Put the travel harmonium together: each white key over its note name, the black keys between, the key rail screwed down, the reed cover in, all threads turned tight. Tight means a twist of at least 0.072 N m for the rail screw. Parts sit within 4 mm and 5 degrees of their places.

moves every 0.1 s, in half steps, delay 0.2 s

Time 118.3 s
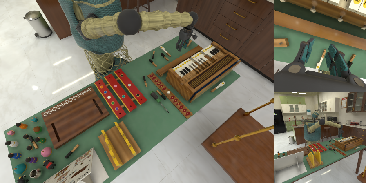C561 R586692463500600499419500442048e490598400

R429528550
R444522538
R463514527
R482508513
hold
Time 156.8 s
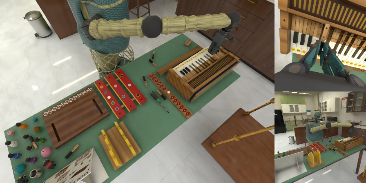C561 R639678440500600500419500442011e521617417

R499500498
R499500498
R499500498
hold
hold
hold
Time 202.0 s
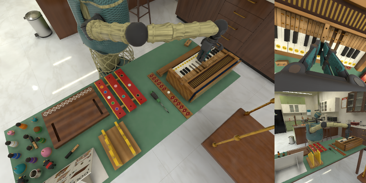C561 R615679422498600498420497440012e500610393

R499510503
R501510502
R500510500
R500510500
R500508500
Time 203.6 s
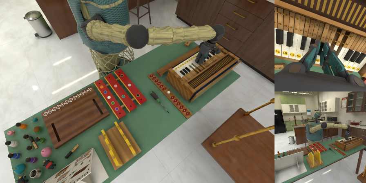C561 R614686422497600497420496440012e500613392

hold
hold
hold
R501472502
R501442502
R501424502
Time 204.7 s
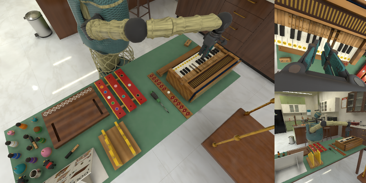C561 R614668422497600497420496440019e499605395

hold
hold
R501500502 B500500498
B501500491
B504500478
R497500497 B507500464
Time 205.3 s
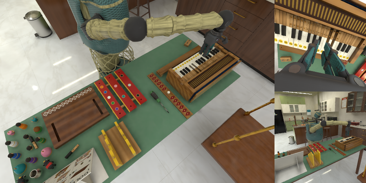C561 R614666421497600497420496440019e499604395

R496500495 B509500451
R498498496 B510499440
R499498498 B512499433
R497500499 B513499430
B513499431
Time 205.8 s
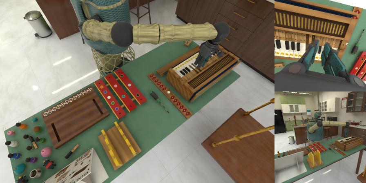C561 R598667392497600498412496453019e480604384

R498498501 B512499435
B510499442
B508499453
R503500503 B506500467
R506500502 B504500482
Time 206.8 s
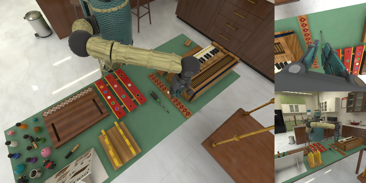C561 R554667342496600499402496483019e438605371

R488476495500496500500
R472458487500490500500
R439464473500480500500
R416488461500468500513
R404504453500462500500
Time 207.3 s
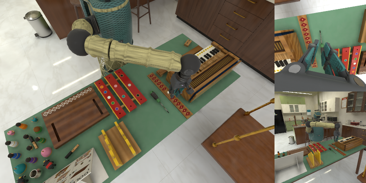C561 R551662341496600499402496480019e436603371

R404508453502462501500
R405508457502464501500
R407510456500464500500
R405510454500462500500
R405508454500462503500
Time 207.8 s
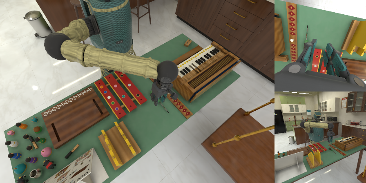C561 R526662329497600497414496449032e412604365

R404508456500464503500
R404508456500464500500
R404508456500462500500
R405508454499462502500e424528497
R407510456500464503500
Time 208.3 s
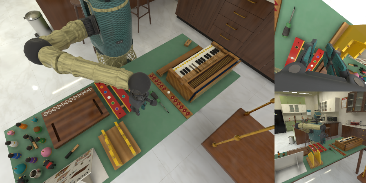C561 R499664316498600496438496422032e388609362

R405510454502464501500
R405508457500464500500
R405506457499462502500
R407506456499462502500
R407508456500464500500
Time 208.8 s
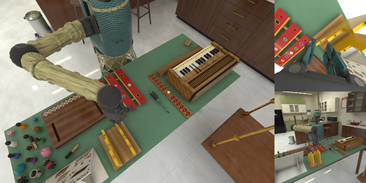C561 R473667303499600496469496405032e367616363

R405510454500464500500
R404510456499462502500e446528512
R405508457499462502500e449530512
R407508456500464500500
R407506456500464500500
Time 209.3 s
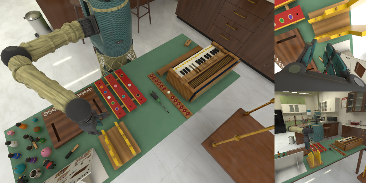C561 R446669291501600495505495400032e350623366

R407508456499462502500
R407508456499462502500
R404510456499464502500
R407514456499464502500
R413524458499462502500
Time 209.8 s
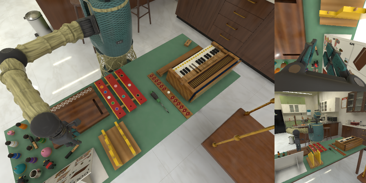C561 R420672278503600496540495408032e339629370

R430548465500462500500
R448574472500464500500
R473586483497466500500
R494584495497470500500
R502566501499480502500e495532496
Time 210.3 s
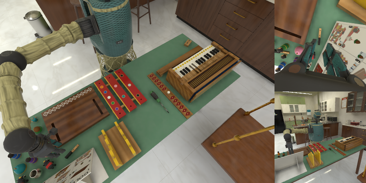C561 R399683267504600497569495428032e333636371

R504544501499490502500
R503522500500496500500
hold
hold
hold
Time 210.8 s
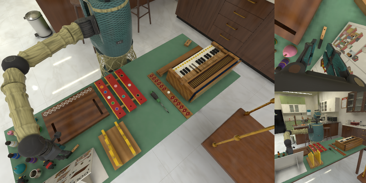C561 R398699266504600497580495440032e332642371

hold
hold
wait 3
R498520499497500497500
R498542496494502495500
R497554495497502495500
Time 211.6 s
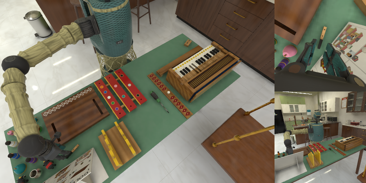C561 R398699266505600497580494440032e332642371

R501552496497502495500
R503542500
R502526501
R502514501
hold
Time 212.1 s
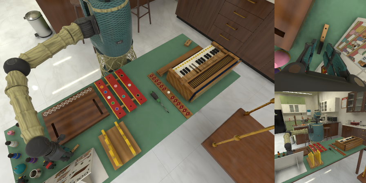C561 R398712265508599494579489440032e330647371

hold
R500496500500500500475
hold
hold
hold
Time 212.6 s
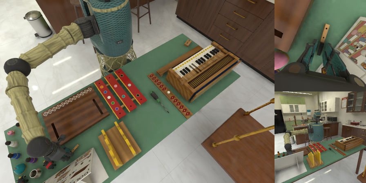C561 R398713264509599494579489439018e330648371

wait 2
R499468504499502502500
R499436507499506502500
R507410516500512500500
R521406525502518501500
R548422540502522501500
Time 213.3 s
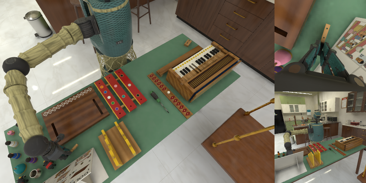C561 R397707265508599493578489438012e329645372

R572448555502522501500
R585470561502522501500e506490500
R589484562501522498500e514490493
R588492563501522498500e516484493
R589490564503520500500e522486490
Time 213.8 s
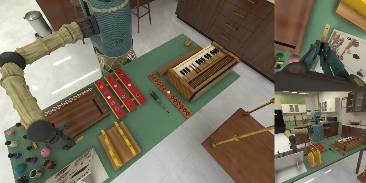C561 R411689277506599492564490424012e329638373

R594486565503520500500
R594488563500522500500
R591490563500522500500
R590490564501522498500
R591490563503520500500
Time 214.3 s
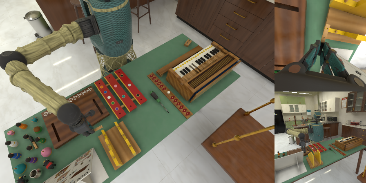C561 R436687294504599491547490412012e336633370

R591488563503520500500e549482481
R592488564501522498500
R590490564500522500500
R589488564500522500500
R591488563501522498500
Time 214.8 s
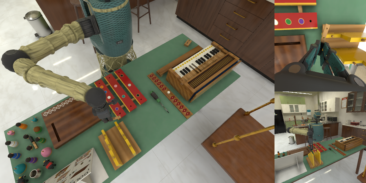C561 R460684312502600491528491404011e348627366

R589490562501520498500e568480484
R589490562500520500500e572480485
R588490563500522500500
R589490564501522498500
R590490564501522498500
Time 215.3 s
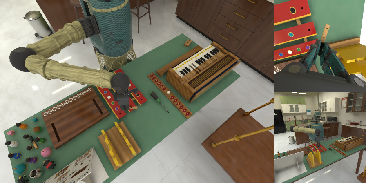C561 R485681329500600491508491401011e367620362

R591490563501522498500
R591488563501520498500
R589488562500520500500e587482502
R588488563500522500500
R588492563501522498500
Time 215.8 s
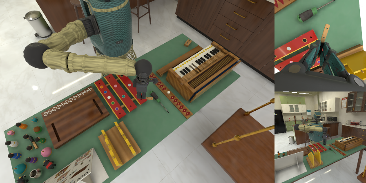C561 R510679347499600492487492401011e390612361

R589490562501522498500
R590490564500520500500
R591490563500520500500
R590490564501522498500
R588488563500522497500e589492525
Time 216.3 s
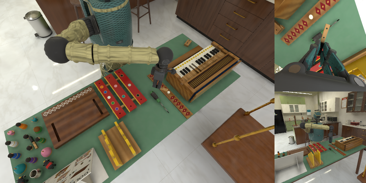C561 R534676364497600493467492406011e416607364

R588488563498522499500
R589490562500522500500
R589492562501520498500
R588490563500520497500
R588490563500522497500
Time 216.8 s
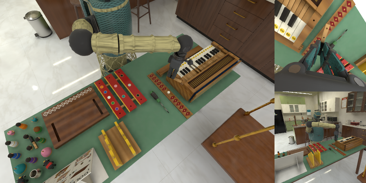C561 R559673382495600494448492415011e442603373

R589490564500522497500
R591490563498520499500
R589490562498522499500
R586496562500522497500
R574514554500520497500
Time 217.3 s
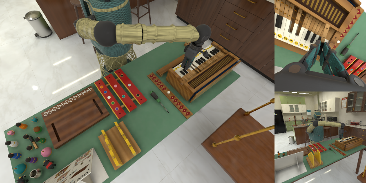C561 R583671399495600495431493427011e467603387

R559532542500516497500
R533542523500510497500
R509540505500506500500
R497524497
hold
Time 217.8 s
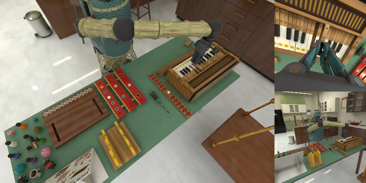C561 R601676412495600496420493440011e484608399

hold
hold
hold
hold
R500500497
hold
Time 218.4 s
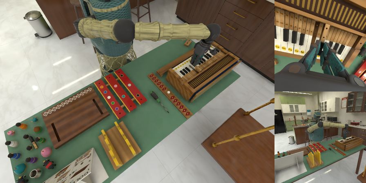C561 R601679412495600496420493441011e485609399

hold
R500498500
hold
hold
hold
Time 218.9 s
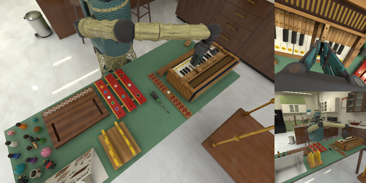C561 R601679411495600496420493441011e485609398

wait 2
R499502502
R499506502
R499510502498500499500
R499512502
R499510502
R499510502
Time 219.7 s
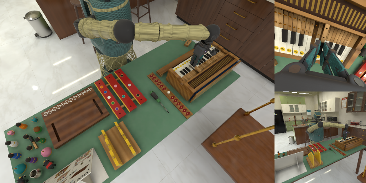C561 R601681412495600496420493441011e485610398

R500510500
R500510500
R500512500
R500500500
hold
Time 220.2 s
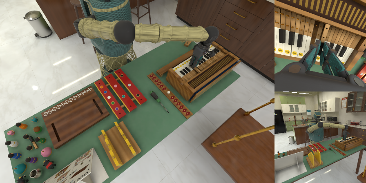C561 R601683412495600495420493441012e485611398

hold
hold
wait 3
R499498502
R499496502501500498500
hold
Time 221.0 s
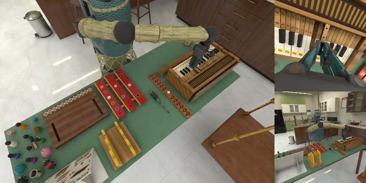C561 R601683412495600496420494441011e485611398

R500502500
R502506501
R502508501
R500508500
R498508499
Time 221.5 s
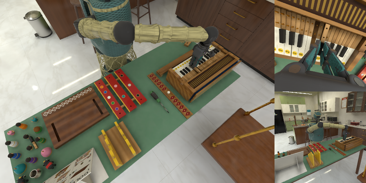C561 R601684412496600496420494441011e484611397

R498508499
R500508500
R500506500
R500506500
R499508502
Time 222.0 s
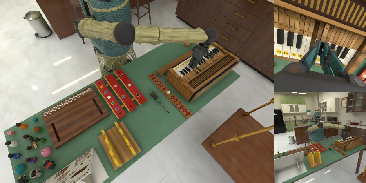C561 R601686412496600496420495441011e484612397

R499508502
R500506500
R500504500502500501500
hold
hold
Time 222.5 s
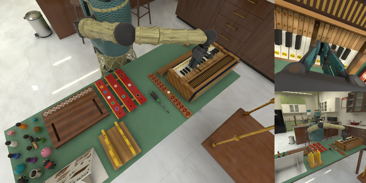C561 R601688412496600496420494441011e485613396

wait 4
R500498503
hold
hold
R499498502500498500510
R499498502500498500507
R500500500500500500500
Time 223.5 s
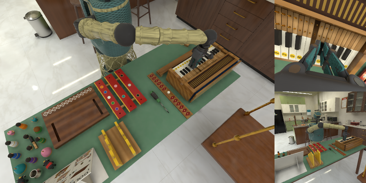C561 R601688412495600497420494441012e485613397

hold
R500500500
hold
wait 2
R502472501
R502444501
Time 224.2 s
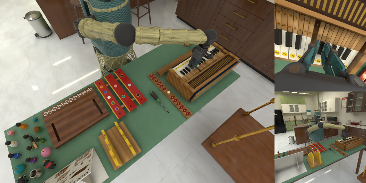C561 R601688412495600497420494440019e485613397

R499426502
R499426502
R501438498
R500458500
R499480502
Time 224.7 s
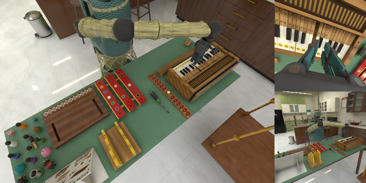C561 R601674412496600496420494440019e484607399

hold
hold
R500500500
B500500499
B500500490
B500500475
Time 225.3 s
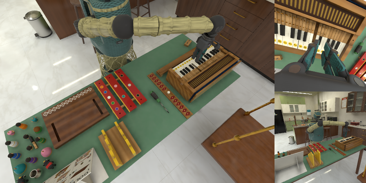C561 R601668412495600497420494441019e483605400

R497498495 B500500459
B500500446
B500500437
R497500501 B500500435
B500500439
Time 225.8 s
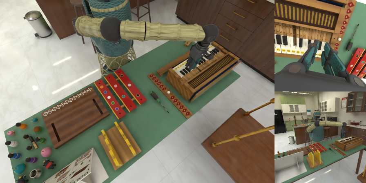C561 R584668390495600497412494452019e469605396

B500500448
R504500502 B500500461
B500500478
R503500503
R505500504
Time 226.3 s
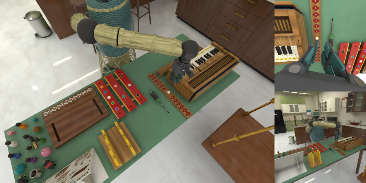C561 R556668366495600498405495470019e442605393

hold
hold
hold
R487478495
R469460491500498500500
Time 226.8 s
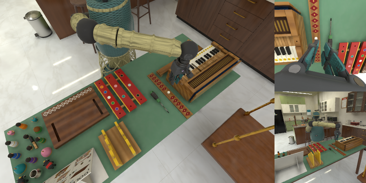C561 R556668365494600498405494470019e441605393

R436468478500496500500
R409494468501496498513
R397508461501496498500
R394512464502494501500
R398512466502494501500
